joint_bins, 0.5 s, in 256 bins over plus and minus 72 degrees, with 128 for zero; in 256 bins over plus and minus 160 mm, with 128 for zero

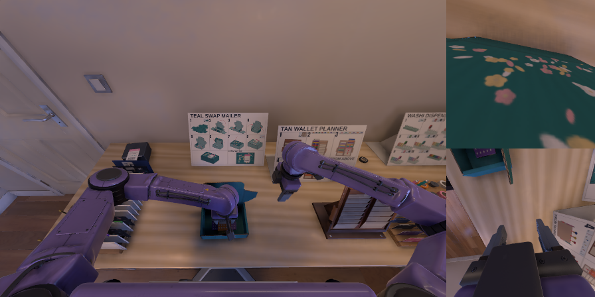R joints 71 65 104 127 -62 -112 6, 400 -220 173, 0 0 -100, 100 3 0, 65. L joints 72 21 77 113 -85 -95 127, 329 -5 41, 0 0 -100, 4 -100 0, 55. Torso joints 799. Base. Head 0 48. Camera 129 0 714, 67 0 -74, 0 -100 0

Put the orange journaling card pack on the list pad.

128 128 128 128 128 128 128 177 129 128 128 128 129 128 128 190 128 128 128 128 128 128
